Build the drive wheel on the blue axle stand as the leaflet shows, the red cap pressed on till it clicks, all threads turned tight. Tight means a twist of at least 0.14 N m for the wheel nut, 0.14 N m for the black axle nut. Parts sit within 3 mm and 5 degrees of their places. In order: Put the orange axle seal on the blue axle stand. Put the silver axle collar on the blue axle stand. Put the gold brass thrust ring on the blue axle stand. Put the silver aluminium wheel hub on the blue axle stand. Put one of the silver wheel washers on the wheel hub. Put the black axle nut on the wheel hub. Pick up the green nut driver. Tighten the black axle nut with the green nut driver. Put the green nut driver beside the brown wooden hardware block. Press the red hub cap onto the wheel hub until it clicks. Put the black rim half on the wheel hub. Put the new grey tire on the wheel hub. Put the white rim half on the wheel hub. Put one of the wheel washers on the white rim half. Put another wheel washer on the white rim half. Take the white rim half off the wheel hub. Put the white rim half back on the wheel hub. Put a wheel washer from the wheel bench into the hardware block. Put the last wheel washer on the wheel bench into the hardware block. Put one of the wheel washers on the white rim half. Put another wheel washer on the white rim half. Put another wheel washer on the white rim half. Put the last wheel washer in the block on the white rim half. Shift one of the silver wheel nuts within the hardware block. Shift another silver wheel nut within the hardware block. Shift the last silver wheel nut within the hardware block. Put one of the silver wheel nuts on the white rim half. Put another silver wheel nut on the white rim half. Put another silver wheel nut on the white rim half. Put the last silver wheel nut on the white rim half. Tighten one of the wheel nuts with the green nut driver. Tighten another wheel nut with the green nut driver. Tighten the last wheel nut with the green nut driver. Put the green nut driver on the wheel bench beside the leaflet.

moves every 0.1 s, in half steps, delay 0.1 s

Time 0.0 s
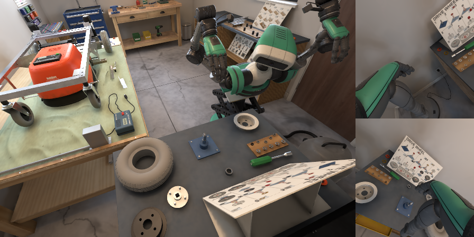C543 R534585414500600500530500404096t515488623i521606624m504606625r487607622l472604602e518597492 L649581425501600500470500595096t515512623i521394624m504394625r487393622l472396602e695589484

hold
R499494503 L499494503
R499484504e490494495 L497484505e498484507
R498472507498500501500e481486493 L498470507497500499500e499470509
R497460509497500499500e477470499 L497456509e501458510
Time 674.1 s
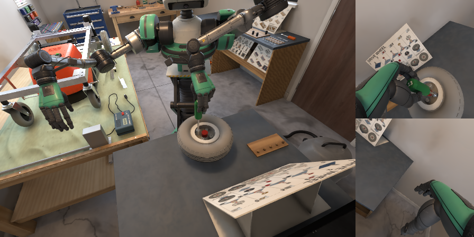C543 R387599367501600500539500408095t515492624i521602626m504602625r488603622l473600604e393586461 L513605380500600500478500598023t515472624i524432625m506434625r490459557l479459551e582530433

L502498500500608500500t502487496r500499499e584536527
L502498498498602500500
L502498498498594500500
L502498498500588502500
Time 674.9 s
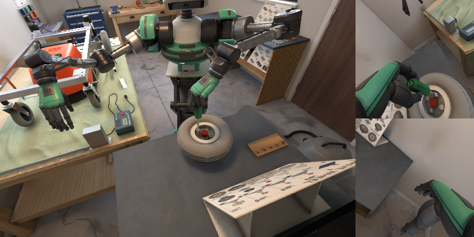C543 R387599367500600500539500408095t515492624i521602626m504602625r488603622l473600604e393586461 L513605380501600500592500539023t515472624i524432625m506434625r490458556l478458551e605551436

L500500500500610500500
L498500502500610500500
L496502502500610500500e411514451
L498502502500610500500
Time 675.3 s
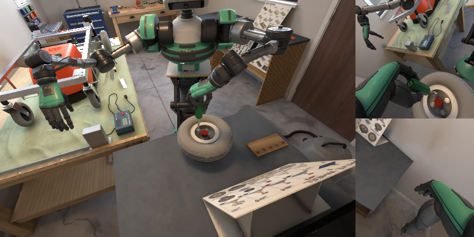C543 R387599367500600500539500408095t515492624i521602626m504602625r488603622l473600604e393586461 L514605380500600500593500464023t516472624i524432625m506435624r490458556l478458551e595563427

L498502502500610498500e390494461
L498502502500606498500
L498500502498594498500e402488481
L500500502498580498500
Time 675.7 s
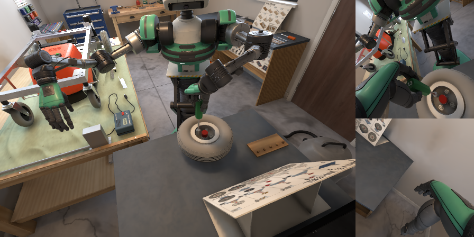C543 R387599366500600500539500408095t515492624i521602626m504602625r488603622l473600604e393586461 L513605380499600500542501409023t516472624i524432625m506434624r490458556l478458551e574563420

L500500502498574496500e424456501
Re500500500 L500500504498572496500e422432507
L500498500498570496500e422428517
L500498498498566498500t500492498i499506498m500503499r499499500e430442519
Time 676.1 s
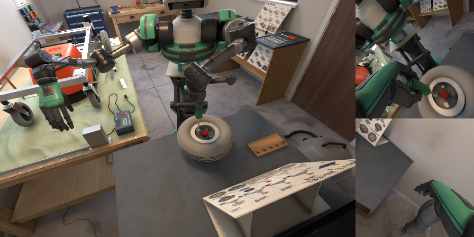C543 R387599367500600500539500408095t515492624i521602626m504602625r488603622l473600604e393586461 L513605380500600500491500400023t516472624i524432625m506435624r490458556l478458551e558556420

L502498498498544500500
L504498500500520500500i499506499
hold
hold
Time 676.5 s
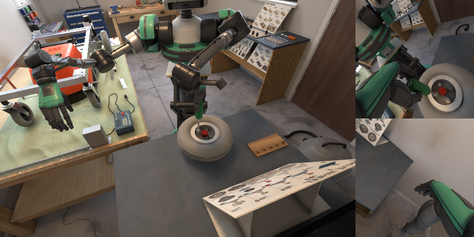C543 R387599367500600500539500408095t515492624i521602626m504602625r488603622l473600604e392586461 L513605380500600500465500406024t515472624i524432625m506434625r490457556l478458551e549548423

Lt500493499i499505499m500502499
L498500500498498500500t500497500i500502500m500501500
L498500500500496500500t500501500i500499500m500499500
L500500500500490500500m500499500
